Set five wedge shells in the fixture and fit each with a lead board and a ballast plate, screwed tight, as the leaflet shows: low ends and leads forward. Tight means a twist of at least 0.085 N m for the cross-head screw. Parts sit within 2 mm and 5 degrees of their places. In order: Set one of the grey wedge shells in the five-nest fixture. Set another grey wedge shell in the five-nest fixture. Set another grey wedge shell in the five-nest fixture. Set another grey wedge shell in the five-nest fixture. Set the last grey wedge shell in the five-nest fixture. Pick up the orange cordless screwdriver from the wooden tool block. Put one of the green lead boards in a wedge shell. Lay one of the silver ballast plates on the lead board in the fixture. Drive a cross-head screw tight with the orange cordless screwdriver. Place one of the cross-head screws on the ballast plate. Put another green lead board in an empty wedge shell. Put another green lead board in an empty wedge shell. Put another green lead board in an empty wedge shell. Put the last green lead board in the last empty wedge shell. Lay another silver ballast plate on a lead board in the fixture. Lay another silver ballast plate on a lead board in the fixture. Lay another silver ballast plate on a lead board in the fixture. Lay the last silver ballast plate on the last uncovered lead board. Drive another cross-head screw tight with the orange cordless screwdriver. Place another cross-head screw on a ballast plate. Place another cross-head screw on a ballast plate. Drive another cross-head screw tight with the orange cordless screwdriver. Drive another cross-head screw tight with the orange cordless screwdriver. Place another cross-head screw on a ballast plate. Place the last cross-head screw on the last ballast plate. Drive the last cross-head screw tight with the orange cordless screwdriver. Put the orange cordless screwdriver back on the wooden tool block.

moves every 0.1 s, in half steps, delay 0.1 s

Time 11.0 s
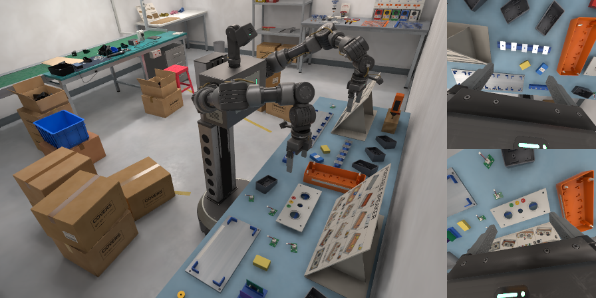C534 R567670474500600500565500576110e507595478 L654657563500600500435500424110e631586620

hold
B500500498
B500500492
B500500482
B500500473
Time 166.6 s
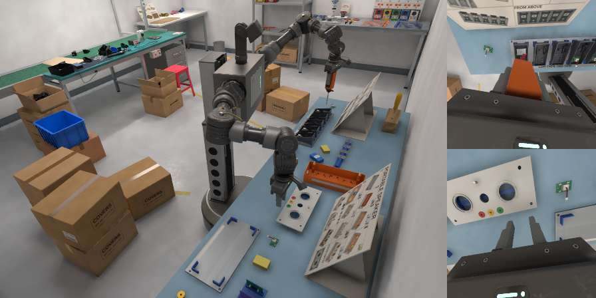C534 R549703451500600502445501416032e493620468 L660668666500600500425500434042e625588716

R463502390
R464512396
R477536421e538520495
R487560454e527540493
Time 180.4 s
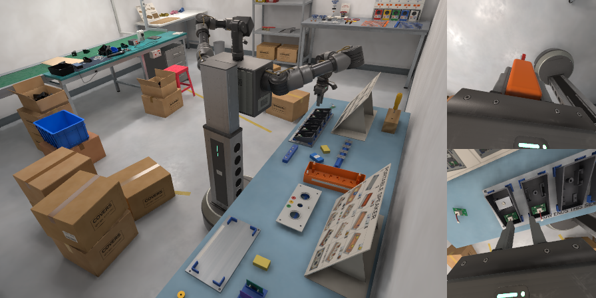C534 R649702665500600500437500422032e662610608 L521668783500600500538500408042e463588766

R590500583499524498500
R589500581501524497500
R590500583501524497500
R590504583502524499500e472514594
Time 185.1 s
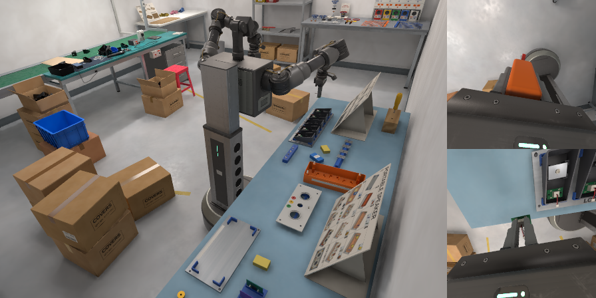C534 R654702696501600500454501411012e653610639 L552668741500600501539501408042e492582760

R382500497500442500500 L567498403e588492456
R380500498498442501500 L564498410e583494455
R379500499498440501500 L551498427e566494458
R381500499500440500500 L536496449
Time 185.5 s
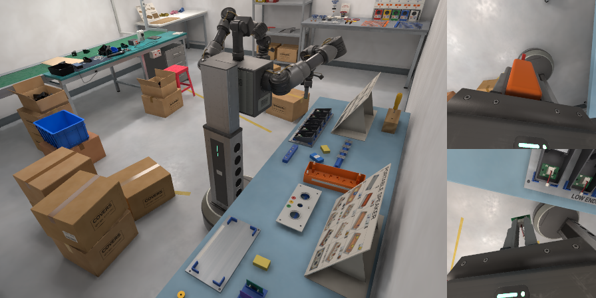C534 R631702696500600500492500400012e650607642 L565668723500600501538501408042e509580751

R385500497501442502500 L518498472
R393498499501448502500
R412498499498458501500 L500498500
R438500499498470501500
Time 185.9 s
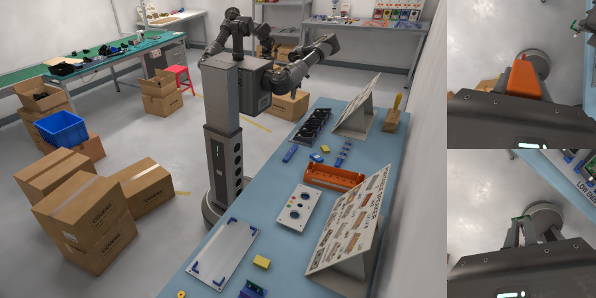C534 R609702696500600501529501404012e644605651 L568668718500600500539500408042e515580747

R467500500500484500500
hold
hold
hold
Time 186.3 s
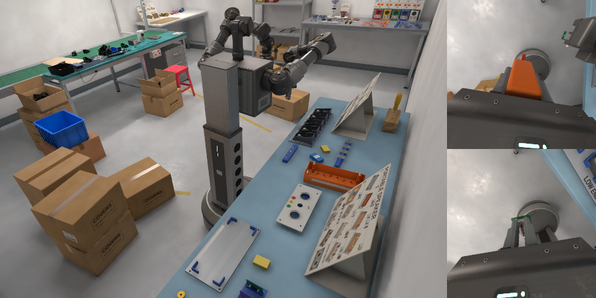C534 R603702695500600501538501408012e640605655 L568668718500600500538500408042e515580747

hold
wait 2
L498498501
hold
hold
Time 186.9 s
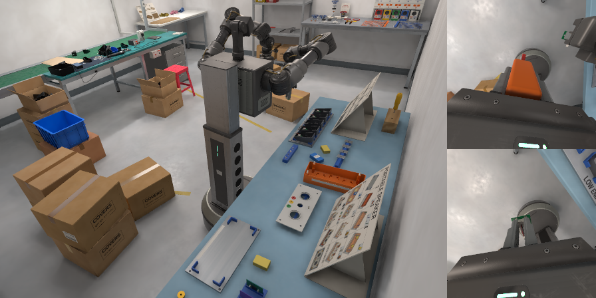C534 R603702696500600501538501408012e640605655 L568668718500600500538500408042e515580747

hold
hold
B500500502
B500500511
B500500528
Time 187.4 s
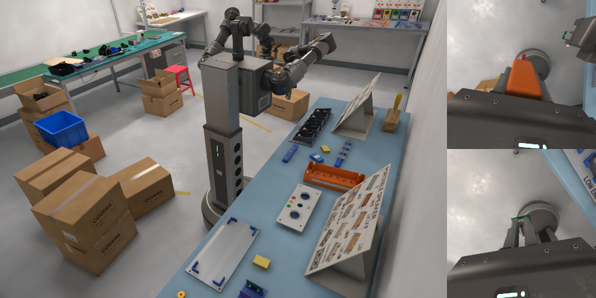C534 R603702696500600501538501408012e640605655 L568668718500600500539500408042e515580748

L496498500 B500500544
R495498503 B500500551
B500500546
B500500529
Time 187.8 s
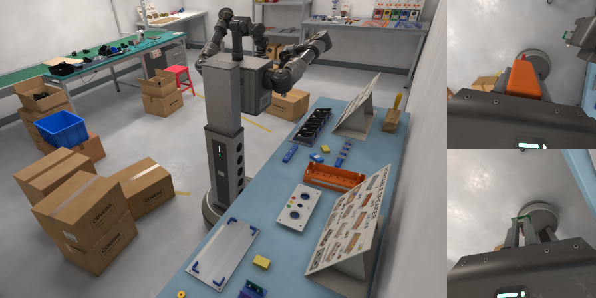C534 R596702705500600501548501412012e637605669 L558668724500600500548500412042e502580747

R503500497 B502500512
R507500495 L507496495 B510500501
B521500498
B533500499
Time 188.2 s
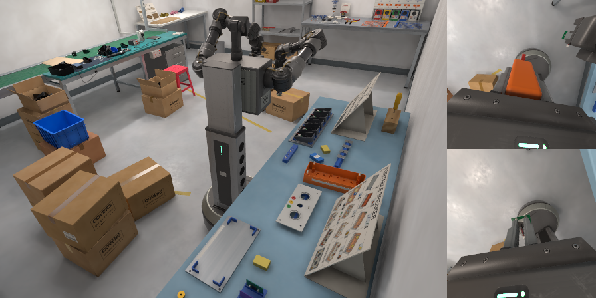C534 R592701710500600501552501415012e635605677 L553667727500600501553500415042e496580748

R501504506498500501500 L502502510498500501500 B544500499
B554500499
B561500499
B566500499
